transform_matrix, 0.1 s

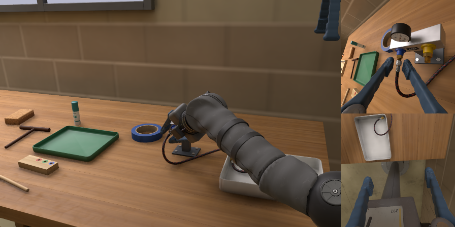R 327 -94 375, 0 0 -100, 5 -100 0, 124. L 730 -12 83, 58 -60 -55, -67 3 -74, 22. Camera 446 814 485, 30 -88 -36, -95 -31 -3
right matrix: 0.999 0.051 -0.001 0.327 0.051 -0.999 0.001 -0.094 -0.001 -0.001 -1.000 0.375; gripper: 0.124
left matrix: -0.461 -0.672 0.580 0.730 -0.799 0.030 -0.601 -0.012 0.386 -0.740 -0.550 0.083; gripper: 0.022

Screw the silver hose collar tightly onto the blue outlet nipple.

right matrix: 0.999 0.051 -0.001 0.327 0.051 -0.999 0.002 -0.094 0.000 -0.002 -1.000 0.375
left matrix: -0.253 -0.930 0.265 0.727 -0.809 0.054 -0.585 -0.012 0.530 -0.363 -0.767 0.088
